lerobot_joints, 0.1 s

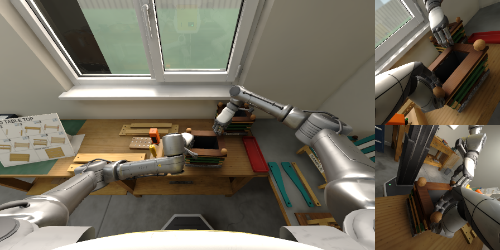R joints 56 46 -57 82 108 -86 -89, 607 -208 190, 0 0 -100, -63 78 0, 25, tips 15 30 134, 25 70 135, 6 72 135, -11 68 132. L joints 33 27 -68 126 8 -90 64, 480 -5 190, 0 0 -100, -93 36 0, 25, tips 15 -30 134, 25 -70 135, 7 -72 135, -12 -68 131. Torso joints 852. Base. Head 0 49. Camera 136 -2 787, 66 0 -75, 0 -100 0
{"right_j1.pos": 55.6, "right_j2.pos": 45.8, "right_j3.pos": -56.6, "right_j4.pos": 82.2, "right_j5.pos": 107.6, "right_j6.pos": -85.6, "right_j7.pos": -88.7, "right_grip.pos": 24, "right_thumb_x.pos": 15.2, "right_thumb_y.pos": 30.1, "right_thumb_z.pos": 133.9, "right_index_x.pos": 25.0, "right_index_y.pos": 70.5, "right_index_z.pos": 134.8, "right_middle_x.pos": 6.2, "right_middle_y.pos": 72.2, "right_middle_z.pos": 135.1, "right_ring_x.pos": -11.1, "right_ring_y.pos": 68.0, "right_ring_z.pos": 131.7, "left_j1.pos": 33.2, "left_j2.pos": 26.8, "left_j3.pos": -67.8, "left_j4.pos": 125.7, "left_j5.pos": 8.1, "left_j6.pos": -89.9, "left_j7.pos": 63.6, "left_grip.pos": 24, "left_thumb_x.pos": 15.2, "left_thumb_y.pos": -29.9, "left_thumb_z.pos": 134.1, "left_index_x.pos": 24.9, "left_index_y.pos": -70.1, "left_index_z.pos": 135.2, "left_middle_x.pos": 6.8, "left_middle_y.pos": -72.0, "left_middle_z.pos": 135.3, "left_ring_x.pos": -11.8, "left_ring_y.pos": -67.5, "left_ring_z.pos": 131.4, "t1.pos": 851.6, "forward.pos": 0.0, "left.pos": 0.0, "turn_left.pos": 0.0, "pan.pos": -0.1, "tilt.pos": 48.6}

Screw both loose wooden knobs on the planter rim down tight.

{"right_j1.pos": 50.8, "right_j2.pos": 51.1, "right_j3.pos": -54.6, "right_j4.pos": 91.0, "right_j5.pos": 104.2, "right_j6.pos": -71.3, "right_j7.pos": -68.1, "right_grip.pos": 8, "right_thumb_x.pos": 16.1, "right_thumb_y.pos": 46.3, "right_thumb_z.pos": 129.2, "right_index_x.pos": 24.0, "right_index_y.pos": 63.2, "right_index_z.pos": 133.2, "right_middle_x.pos": 6.2, "right_middle_y.pos": 67.2, "right_middle_z.pos": 133.1, "right_ring_x.pos": -11.1, "right_ring_y.pos": 67.8, "right_ring_z.pos": 131.8, "left_j1.pos": 38.0, "left_j2.pos": 34.6, "left_j3.pos": -69.2, "left_j4.pos": 126.8, "left_j5.pos": 20.6, "left_j6.pos": -73.9, "left_j7.pos": 47.3, "left_grip.pos": 8, "left_thumb_x.pos": 17.0, "left_thumb_y.pos": -46.7, "left_thumb_z.pos": 129.3, "left_index_x.pos": 24.0, "left_index_y.pos": -62.5, "left_index_z.pos": 132.7, "left_middle_x.pos": 6.8, "left_middle_y.pos": -68.0, "left_middle_z.pos": 133.5, "left_ring_x.pos": -11.8, "left_ring_y.pos": -66.8, "left_ring_z.pos": 131.4, "t1.pos": 850.6, "forward.pos": 0.0, "left.pos": 0.1, "turn_left.pos": 0.0, "pan.pos": -0.2, "tilt.pos": 48.6}
